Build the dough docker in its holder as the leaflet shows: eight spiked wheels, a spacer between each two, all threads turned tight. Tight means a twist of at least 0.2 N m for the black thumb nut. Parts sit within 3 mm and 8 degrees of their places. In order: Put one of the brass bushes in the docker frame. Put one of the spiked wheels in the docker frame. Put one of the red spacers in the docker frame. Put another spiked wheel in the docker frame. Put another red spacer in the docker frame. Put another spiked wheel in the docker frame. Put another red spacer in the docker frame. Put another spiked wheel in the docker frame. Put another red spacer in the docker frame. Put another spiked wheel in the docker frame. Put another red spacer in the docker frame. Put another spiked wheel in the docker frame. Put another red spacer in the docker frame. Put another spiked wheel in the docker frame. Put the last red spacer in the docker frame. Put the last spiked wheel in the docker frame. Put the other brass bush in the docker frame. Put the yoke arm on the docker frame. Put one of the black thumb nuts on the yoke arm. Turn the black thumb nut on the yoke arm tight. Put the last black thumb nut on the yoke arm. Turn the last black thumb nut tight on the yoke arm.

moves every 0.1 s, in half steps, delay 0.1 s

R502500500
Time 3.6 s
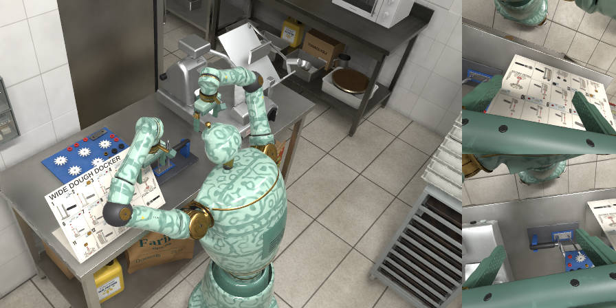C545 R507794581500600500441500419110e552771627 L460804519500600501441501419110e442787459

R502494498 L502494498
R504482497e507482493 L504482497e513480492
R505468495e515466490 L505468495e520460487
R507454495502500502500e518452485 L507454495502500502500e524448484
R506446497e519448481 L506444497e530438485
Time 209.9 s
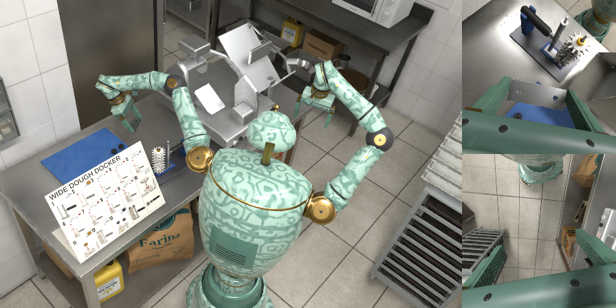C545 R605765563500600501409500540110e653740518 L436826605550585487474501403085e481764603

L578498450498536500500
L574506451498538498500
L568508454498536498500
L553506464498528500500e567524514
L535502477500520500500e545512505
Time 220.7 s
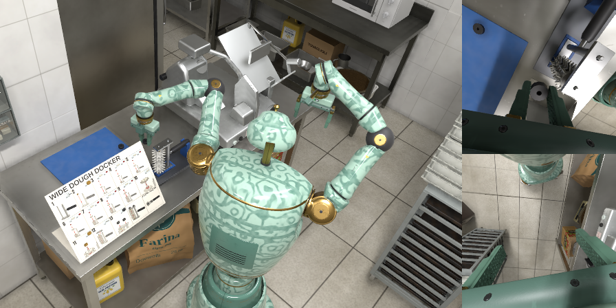C545 R605765563500600501409500540110e653740518 L449831583499600501590501457026e516773611

L551486460498486498500
L531492475
L514498488498496498500
hold
L500500498500500500500
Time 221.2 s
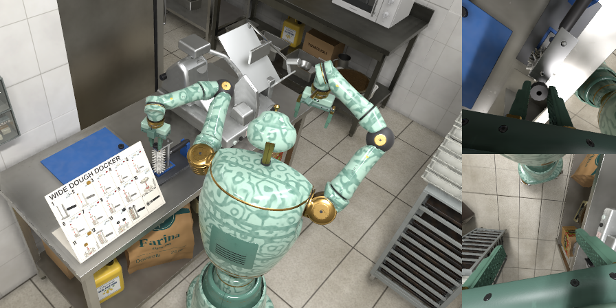C545 R605765563500600501409500540110e653740518 L457829577500600500593500464026e522772610

hold
hold
L505498509
L509500521
L509504523
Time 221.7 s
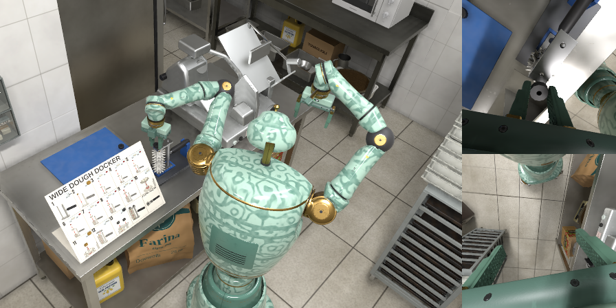C545 R605765563500600501409500540110e653740518 L458829579500600500593500464026e524773609

L509508519
hold
hold
hold
L500502500
L500504500
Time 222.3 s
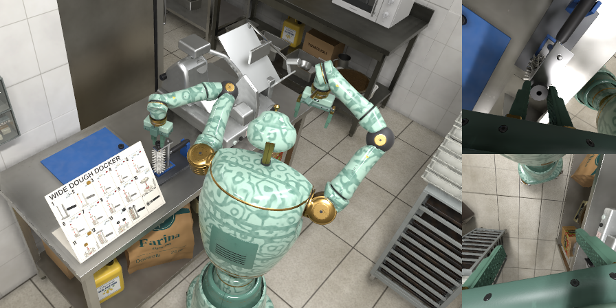C545 R605765563500600501409500540110e653740518 L459830582500600500593500464026e526773609

L500506498
L500506498
L500506498
L500506500
L500506500
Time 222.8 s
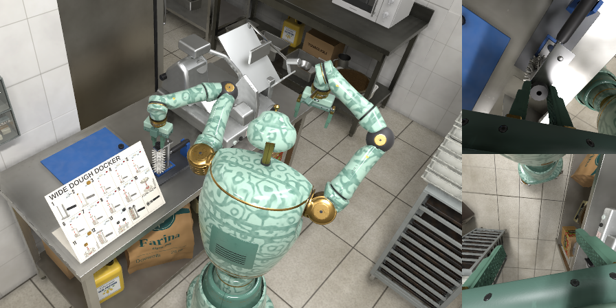C545 R606765563500600501409500540110e653740518 L459832582500600500593500463026e526774609

L500498498
hold
hold
hold
hold
hold
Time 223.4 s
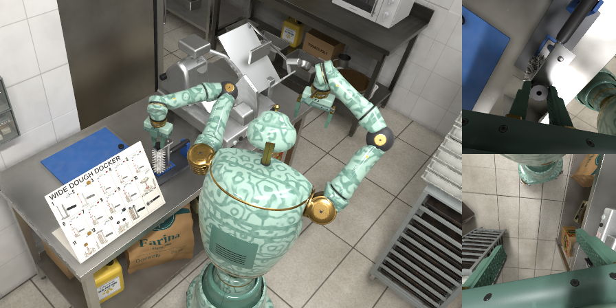C545 R606765563500600501409500540110e653740518 L459832582500600500593500464026e526774609

L498500500500534500490
L498500500500570500500
L500500498500594500500
L500500498500604500500
L500500498500608500500
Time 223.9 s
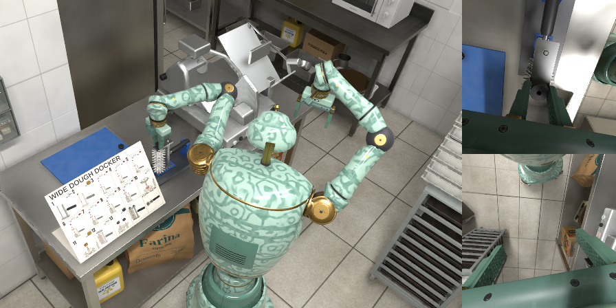C545 R605765563500600501409500540110e653740518 L459832582500600500555500417026e526776610

L500500500498608500500
L500500500498608500500
L500500498500610500500
L500500498500610500500
L500500498498608500500e497522508
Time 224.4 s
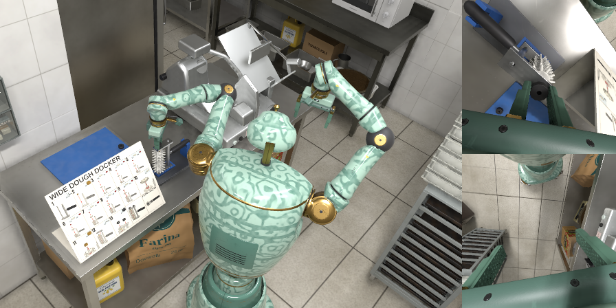C545 R605765563500600501409500540110e653740518 L459832582500600500461500408026e525778611

L500500498498608500500
L500500498498608500500
L500500498498608500500
L500500498498610500500
L500500498498610500500
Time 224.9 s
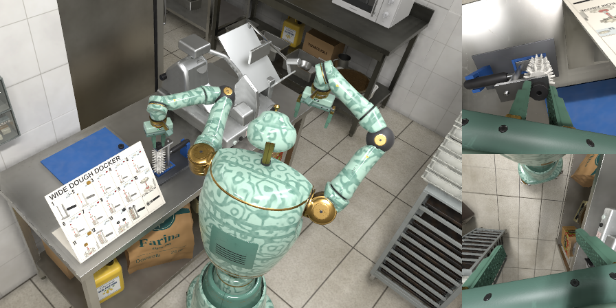C545 R605765563500600501409499540110e653740518 L459832582500600500402500480026e524783613

L500500498498608500500e493530509
L500500498498608502500
L500500498500608502500
L500500498500610500500
L500500498500608500500
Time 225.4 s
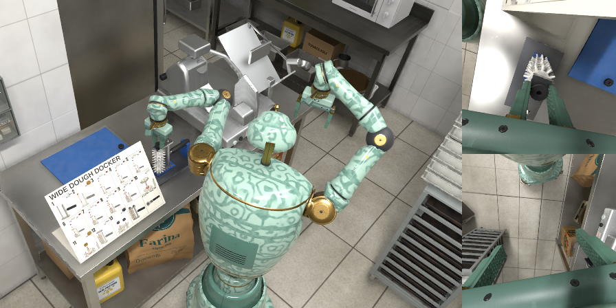C545 R605765563500600501409499540110e653740518 L459832582501600500437500577026e522790615

L500500498500600500500
L500500498500586502500
L500500498500552502500
L498500498500520500500
hold
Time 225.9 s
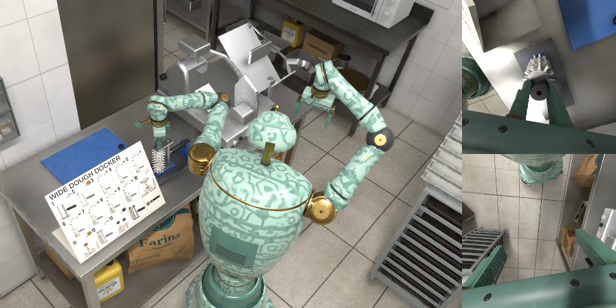C545 R606765563500600501409499540110e653740518 L459832582500600500482500598026e521794616

hold
L500500498500500500510
L500500498500500500509
hold
hold
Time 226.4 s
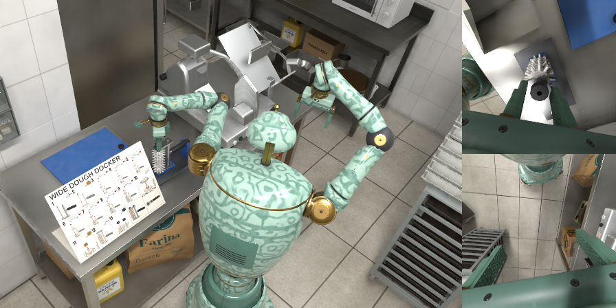C545 R605765563500600501409500540110e653740518 L459832582500600500482500598035e521794616

L500498500500494500500
L500498500500464500500
L500500498500432500500
L500500498500410502500
L500498498500400500500
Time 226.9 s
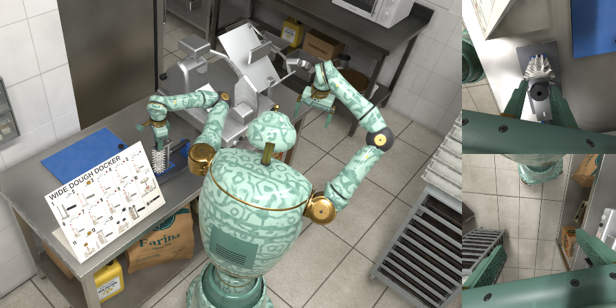C545 R605765563500600501409500540110e653740518 L459832582500600500444500583035e522791615

L500498500502394500500
L500500500502394500500
L500500498500394500500
L500498498500394500500e503486495
L500498500500392500500
